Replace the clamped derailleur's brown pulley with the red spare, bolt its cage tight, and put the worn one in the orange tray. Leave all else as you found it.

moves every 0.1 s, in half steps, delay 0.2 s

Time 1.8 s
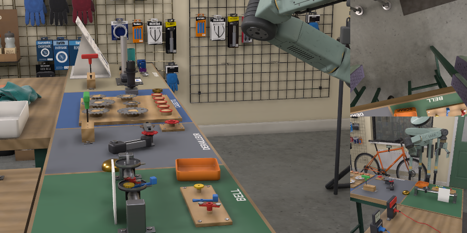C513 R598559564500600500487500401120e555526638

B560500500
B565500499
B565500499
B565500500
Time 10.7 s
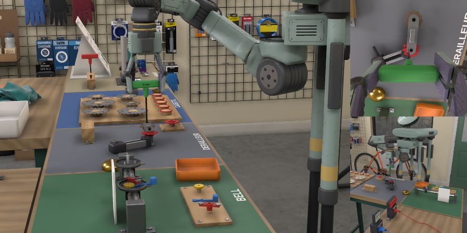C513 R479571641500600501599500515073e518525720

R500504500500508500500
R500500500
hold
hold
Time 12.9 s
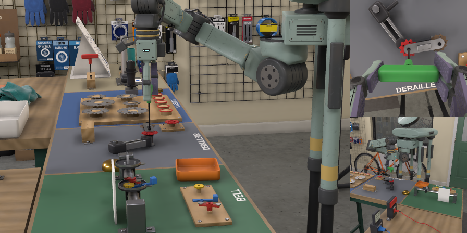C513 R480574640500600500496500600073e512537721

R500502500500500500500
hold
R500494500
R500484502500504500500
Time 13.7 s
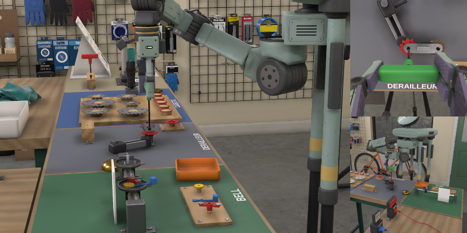C513 R480572640500600500489500599073e512536721

R492496547500600500500
R491498552500604500500e554466525
R492500546500602500500e534492524
R493504539500602500500e527496519
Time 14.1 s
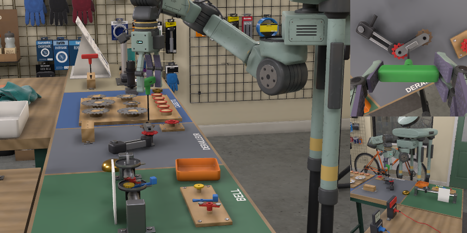C513 R479570648500600500548500588073e521528725

R496510529500604500500e516506516
R499512520502600500500e516498510
R498512512502582500500
R499510506500558500500
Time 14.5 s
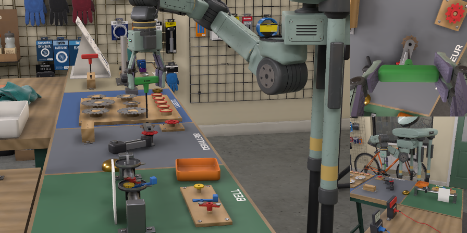C513 R478570656500600500595500532073e528527729

R500506500500532500500
hold
hold
hold
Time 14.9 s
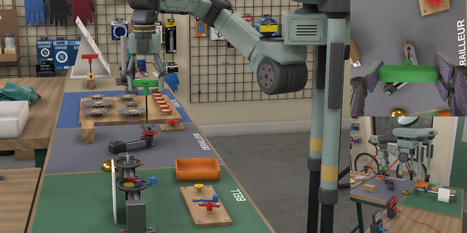C513 R477573658500600500599500487073e531524730

R500502502498500500500
R500506502
R500508502
R500510500
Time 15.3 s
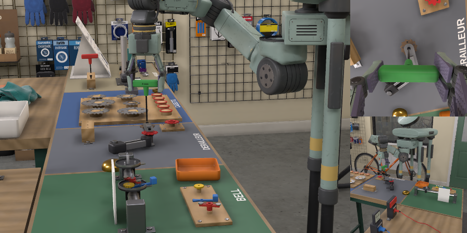C513 R477573658500600500599500486073e531524730

hold
hold
R500506500500454500500
R500506498500408500500e471552510
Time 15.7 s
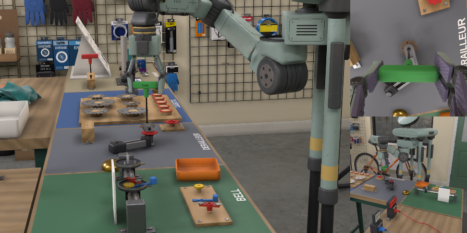C513 R477574658500600500599500487073e531524730

R500506498500384500500
R500506498500382500500
R500506500500382500500e480538503
R500504500500382500500e488524502
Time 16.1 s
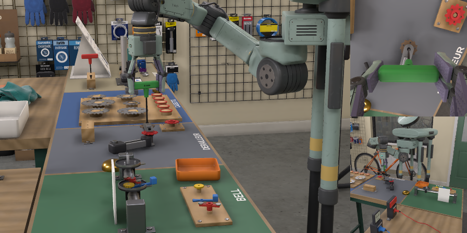C513 R477574658500600500589500546073e526532731

R500502500500384500500e498504500
R500502500500382500500e498502500
R500502500500380500500e500500500
R500502500500382500500e502496500
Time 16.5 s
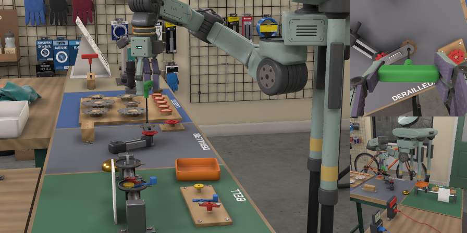C513 R478574658500600500524500597073e524537732

R500502500500384500500e500500500
R502502500500382500500e502498502
R502502500500386500500e498504500
R500502500500384500500e500502500
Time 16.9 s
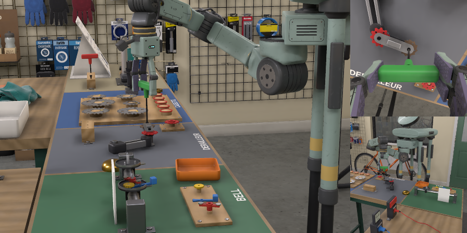C513 R478574658500600500444500583073e524537732

R500502500500382500500e502498500
R500502500500382500500e500502502
R500502500500384500500e502498502
R500502500500384500500e500502502
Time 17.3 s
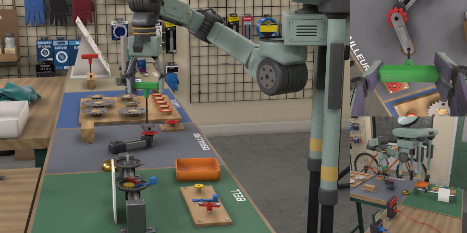C513 R478574658500600500401500513073e524537732

R500502500500382500500e500502502
R500502500500384500500e502500502
R500502500500382500500e500504502
R500502500500384500500e502498500
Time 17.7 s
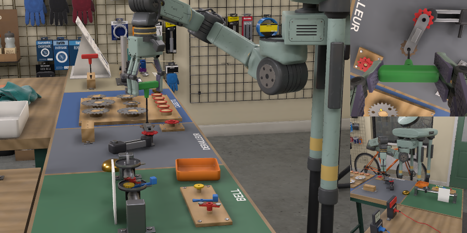C513 R478574658500600500424500435073e524537732

R498502500500382500500e498502500
R498502500500384500500e500500500
R498502500500384500500e494510499
R500502500500396500500e500500500
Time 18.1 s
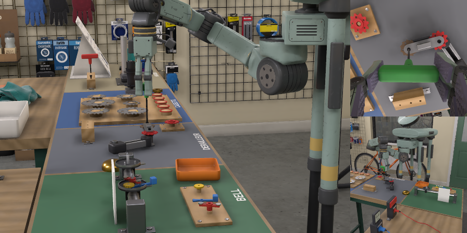C513 R478574658500600500497500400073e524537732

R500496500500456500500
R500490500500528500500
R500490500500584500500
R500494500500612500500
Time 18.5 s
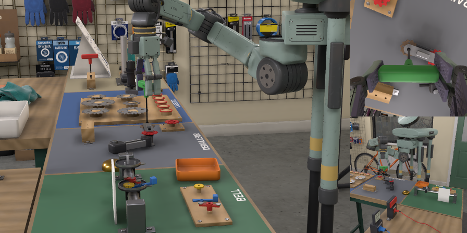C513 R478574658500600500545500411073e524537732

R500498500500620500500e525458494
R500500500500622500500e512482496
R500500500498622500500e500504502
R502500500498624500500e494512503
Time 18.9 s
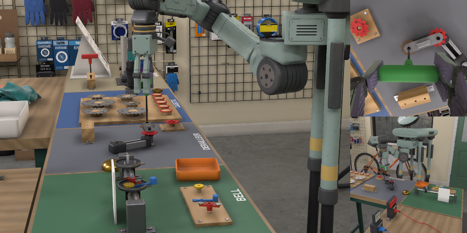C513 R478573658500600500469500405073e529528731

R502500500500624498500e500500500
R500500498500624498500e500496498
R500500498500624500500e498502500
R500500498500624500500e498502500
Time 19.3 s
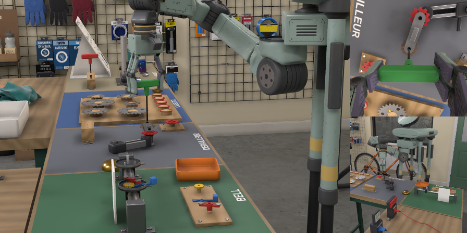C513 R478573658500600500406500465073e529528731

R500500500500622500500e502498500
R500498500500624500500e500500500
R500500500500624500500e498502500
R500500500500624500500e500496498
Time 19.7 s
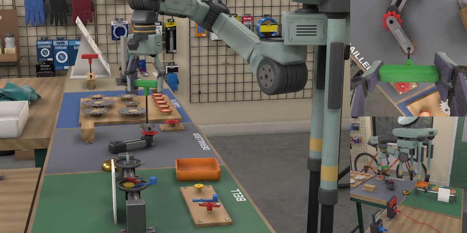C513 R478573658500600500414500551073e529528731

R500500500500624500500e500500498
R500500500500622500500e498504500
R498500500500624500500e500498498
R498500500500624500500e500496498
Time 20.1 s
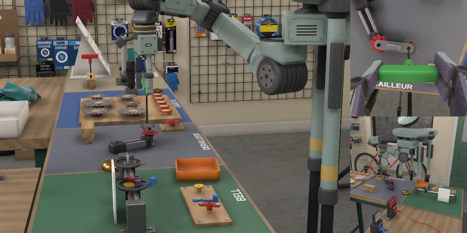C513 R478573658500600500486500599073e529528731

R500500500500626500500e498504500
R500500500500624500500e502498500
R500500500500622500500e498504500
R500500500500618500500e502496500
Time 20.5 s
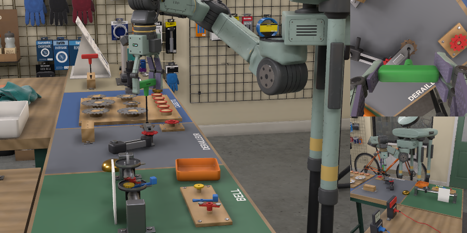C513 R478573658500600500569500572073e528528731

R500506500500598500500
R500510502500570500500
R500508500500538500500
R500504500500514500500
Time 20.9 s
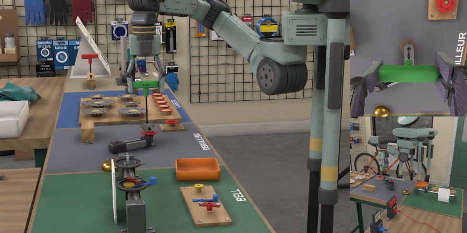C513 R477574658500600500600500505073e529526730

hold
hold
R500502500500448500500
R500502500500398500500e469556512
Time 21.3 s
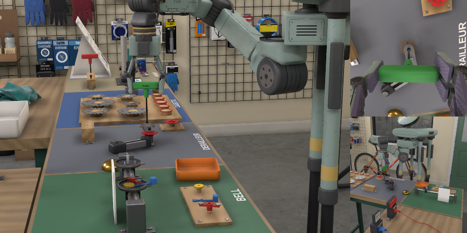C513 R477574658500600500600500493073e531524730

R500502500500376498500
R500502500500374498500
R500502500500372500500e480538505
R500502500500374500500e490518501
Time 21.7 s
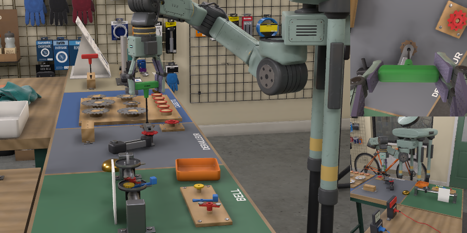C513 R477574658500600500582500557073e526532731

R500502500500374500500e498506502
R500502500500376500500e500500500
R502502500500374500500e500502500
R502502500500374500500e502498500
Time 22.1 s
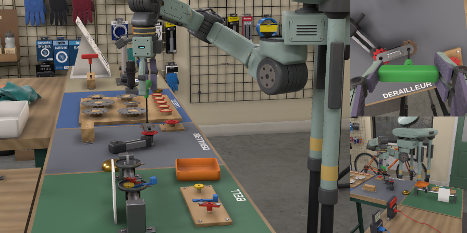C513 R477574658500600500507500600073e523537732

R500502500500374500500e500502500
R500502500500374500500e498504500
R500502500500372500500e502496500
R500502500500372500500e500502502
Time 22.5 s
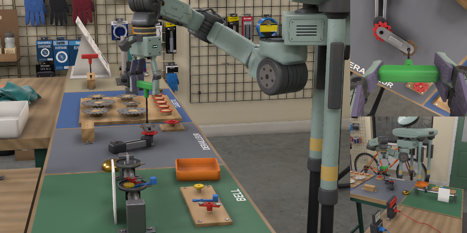C513 R478574658500600500427500568073e524537732

R500502502500376500500e498508502
R500502502500376500500e502500502
R500502500500372500500e498504500
R500502500500374500500e498504500
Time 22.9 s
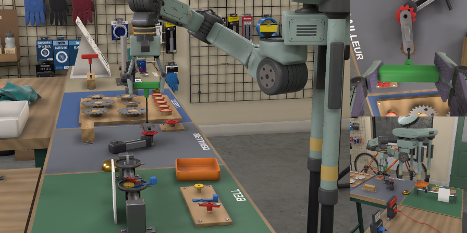C513 R478574658500600500401500485073e523538732

R500502500500378500500e502494498
R500502500500374500500e504494499
R500502500500376500500e500500500
R498502500500376500500e500500500
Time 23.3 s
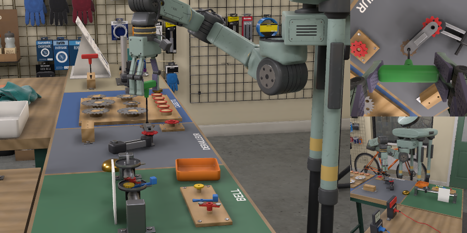C513 R478574658500600500451500413073e524537732

R498502500500376500500e494508499
R498500500500388500500
R500496500500450500500
R500490500500526500500
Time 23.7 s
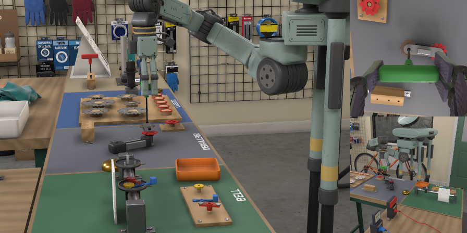C513 R478574658500600500536500407073e523538732

R500490500500584500500e526452498
R500496500500610500500e526454498
R500500500500622500500
R502500500500624500500e524462497
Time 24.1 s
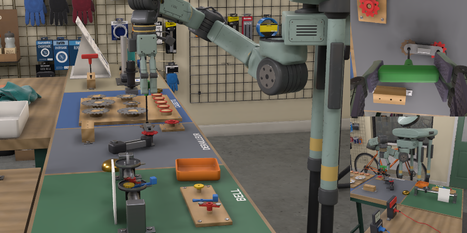C513 R478573658500600500513500401073e524536731

R502498500500622500500e516478500
R500498500500622500500e502498502
R500500500500626500500e498504502
R500500498500626500500e502498500
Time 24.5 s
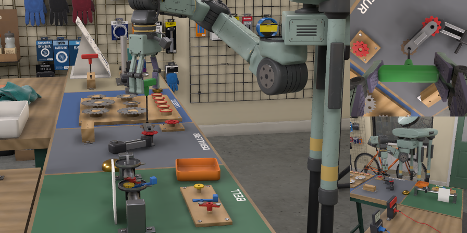C513 R478573658500600500432500427073e529528731

R500500500500626500500e502498500
R500500500500626500500e498504502
R500500500500624500500e500500500
R500500498500626500500e500500500
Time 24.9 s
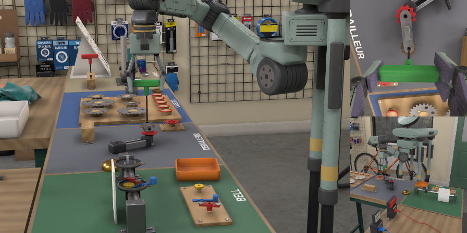C513 R478573658500600500400500508073e529528731

R500500498500626500500e498502500
R500500498500626500500e500500500
R500500500500624500500e504496499
R500498500500624500500e500502500
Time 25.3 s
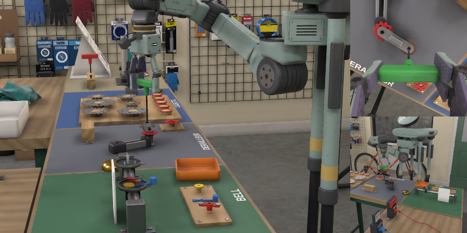C513 R478573657500600500444500583073e528528731

R498498500500624500500e498502500
R498500500500624500500e502496500
R500500500500624500500e500500500
R500500500500626500500e502498500
